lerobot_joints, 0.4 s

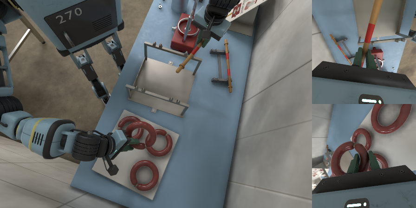R joints 72 30 -64 79 -100 61 34, 585 -95 145, 24 56 -80, 14 -83 -54, 28. L joints 115 64 -95 112 98 -94 -23, 415 328 295, -1 0 -100, -95 -33 1, 13. Torso joints 499. Base. Camera 675 -81 851, -25 21 -95, 54 84 4
{"right_j1.pos": 72.0, "right_j2.pos": 30.0, "right_j3.pos": -63.6, "right_j4.pos": 78.8, "right_j5.pos": -100.2, "right_j6.pos": 60.9, "right_j7.pos": 33.7, "right_grip.pos": 26, "left_j1.pos": 115.2, "left_j2.pos": 63.7, "left_j3.pos": -95.3, "left_j4.pos": 112.1, "left_j5.pos": 98.3, "left_j6.pos": -94.1, "left_j7.pos": -22.6, "left_grip.pos": 12, "t1.pos": 499.1, "forward.pos": 0.0, "left.pos": 0.0, "turn_left.pos": 0.0}

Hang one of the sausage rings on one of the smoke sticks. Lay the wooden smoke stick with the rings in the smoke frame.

{"right_j1.pos": 73.7, "right_j2.pos": 23.3, "right_j3.pos": -60.8, "right_j4.pos": 71.3, "right_j5.pos": -90.8, "right_j6.pos": 65.7, "right_j7.pos": 34.8, "right_grip.pos": 18, "left_j1.pos": 117.1, "left_j2.pos": 53.5, "left_j3.pos": -93.3, "left_j4.pos": 115.1, "left_j5.pos": 102.7, "left_j6.pos": -94.6, "left_j7.pos": -27.4, "left_grip.pos": 0, "t1.pos": 499.6, "forward.pos": 0.0, "left.pos": 0.0, "turn_left.pos": 0.0}
